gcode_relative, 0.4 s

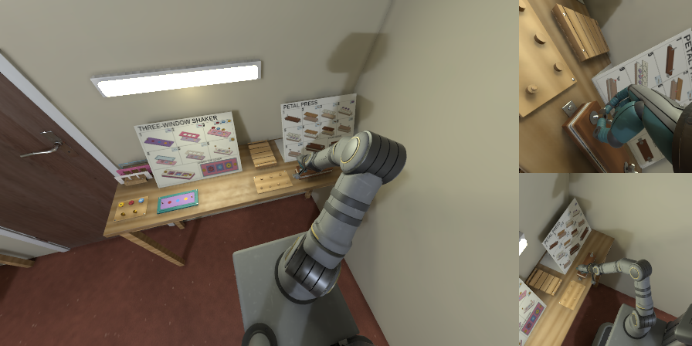R 489 -215 876, 5 -28 -96, 100 5 4, 4, tips 14 27 91, 16 49 91, 5 37 56. Base. Camera 12 138 1542, 59 -16 -79, -26 -96 0

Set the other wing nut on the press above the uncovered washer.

G91 G1 X-0.1 Y-0.1 Z-2.0 A-0.8 B2.1 C-1.9 S0.0
